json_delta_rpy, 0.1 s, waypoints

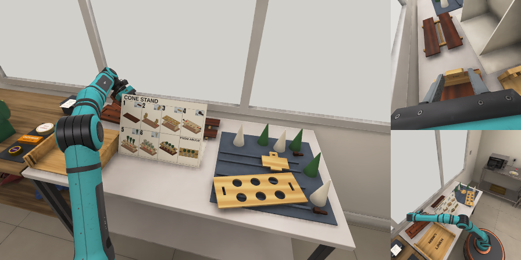R 869 220 102, -9 -74 -67, -99 12 0, 53. Camera -16 -319 700, 77 18 -61, 24 -97 1

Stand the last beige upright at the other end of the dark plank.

{"arm": {"position": {"x": 2.0, "y": 1.0, "z": 23.9}, "rotation": {"roll": 0.0, "pitch": -0.2, "yaw": 0.0}}}
